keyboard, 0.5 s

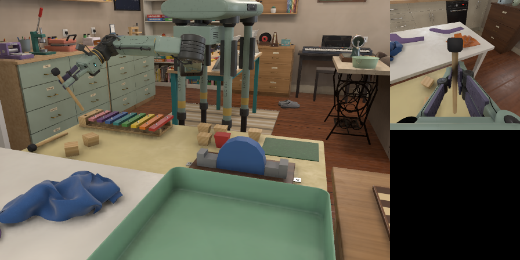R -488 241 1203, -60 51 -62, -72 0 69, 10. Base. Camera 471, 0 34 94, 100 0 0

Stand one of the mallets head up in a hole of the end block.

> d30 r7 w47 k4 e19 j6 x10
